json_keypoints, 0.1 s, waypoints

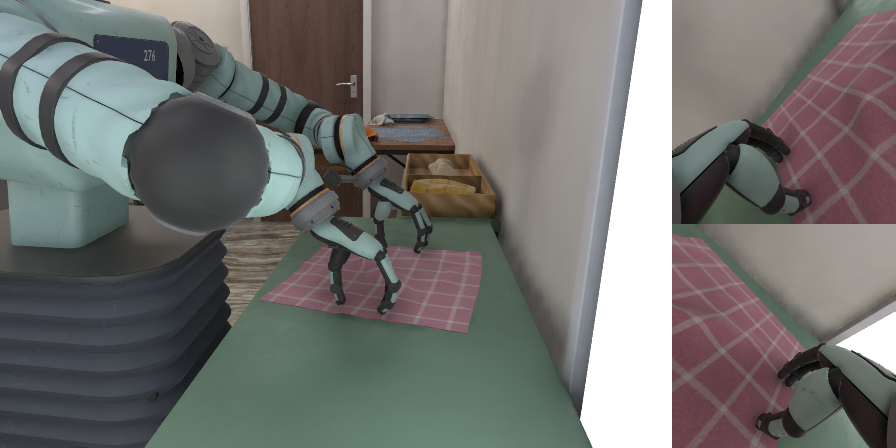R 427 -72 13, 3 -1 -100, 97 -22 3, 45, tips 13 11 104, 18 68 105, 3 68 105. L 469 150 13, 2 -1 -100, -99 15 -2, 45, tips 12 -11 104, 18 -69 105, 3 -68 105. Base. Camera 489 -668 297, -15 95 -29, 99 15 -1
{"right": {"points": [423.8, -71.0, 133.0, 395.5, -64.5, 12.1, 458.9, -79.0, 14.0], "thumb": [12.7, 10.6, 104.1], "index": [17.9, 68.3, 105.4], "middle": [3.3, 68.3, 105.3]}, "left": {"points": [466.1, 150.5, 132.5, 436.7, 154.3, 11.8, 500.8, 144.8, 13.3], "thumb": [12.2, -10.9, 103.9], "index": [17.6, -68.6, 105.2], "middle": [3.5, -68.2, 104.9]}, "base": [0.0, 0.0, 0.000]}

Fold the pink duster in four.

{"right": {"points": [425.0, -70.8, 132.4, 401.1, -65.3, 11.8, 454.3, -77.9, 13.1], "thumb": [13.2, 19.1, 103.6], "index": [17.9, 62.8, 104.9], "middle": [3.3, 65.3, 104.8]}, "left": {"points": [465.6, 150.3, 130.5, 442.0, 153.7, 9.8, 495.8, 145.5, 11.3], "thumb": [13.2, -19.9, 103.4], "index": [17.6, -62.9, 104.7], "middle": [3.5, -66.1, 104.4]}, "base": [0.0, -0.1, 0.000]}
